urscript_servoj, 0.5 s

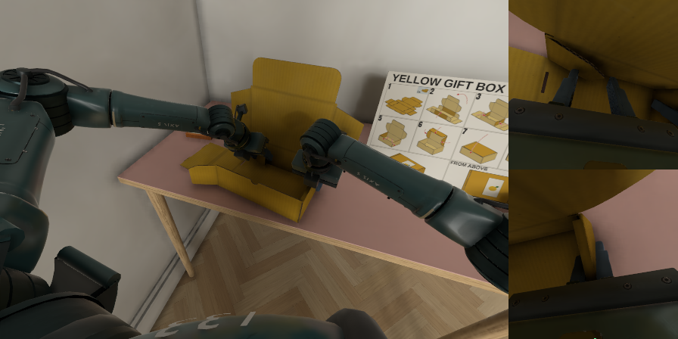R joints 74 2 -78 74 -131 91 76, 548 41 24, 37 -6 -93, -14 -99 1, 9. L joints 100 52 -116 100 -109 36 57, 584 217 48, 58 -27 -77, -12 -96 24, 45. Torso joints 299. Base. Head 24 41. Camera 105 33 435, 69 30 -65, 40 -92 0
servoj([1.2840, 0.0341, -1.3589, 1.2954, -2.2799, 1.5951, 1.3253]) # right
rq_move(234) # right
servoj([1.7480, 0.9119, -2.0200, 1.7445, -1.9055, 0.6302, 0.9984]) # left
rq_move(151) # left
set_torso([0.299])
set_base([0.000, 0.000, 0.0000])
set_head([0.4107, 0.7142])

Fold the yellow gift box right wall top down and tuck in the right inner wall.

servoj([1.2701, 0.0380, -1.3894, 1.3103, -2.3274, 1.5694, 1.3521]) # right
rq_move(255) # right
servoj([1.8751, 0.9419, -2.0631, 1.7969, -1.7650, 0.8071, 0.8693]) # left
rq_move(182) # left
set_torso([0.297])
set_base([0.000, 0.000, 0.0002])
